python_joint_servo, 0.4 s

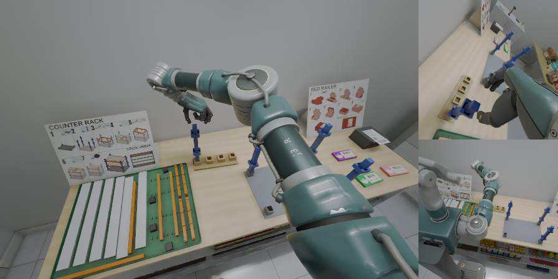R joints 97 7 -111 50 -96 107 -44, 657 -108 1171, -1 0 -100, -14 -99 0, 51, tips 15 14 124, 24 80 125, 6 80 125, -10 41 66, -21 39 60. Torso joints 884. Base. Head -15 46. Camera 134 -22 1606, 67 -18 -72, -25 -97 0
arm.servo_j([1.700, 0.125, -1.943, 0.876, -1.675, 1.870, -0.760])
arm.gripper.move(0.051)
arm.move_thumb(0.015, 0.014, 0.124)
arm.move_index(0.024, 0.080, 0.125)
arm.move_middle(0.006, 0.080, 0.125)
arm.move_ring(-0.010, 0.041, 0.066)
arm.move_little(-0.021, 0.039, 0.060)
torso.move(0.884)
base.move(0.000, 0.000, 0.000)
head.move(-0.257, 0.803)

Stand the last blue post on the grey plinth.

arm.servo_j([1.674, 0.065, -1.946, 0.781, -1.683, 1.858, -0.788])
arm.move_index(0.024, 0.079, 0.126)
arm.move_middle(0.006, 0.081, 0.125)
arm.move_little(-0.021, 0.039, 0.059)
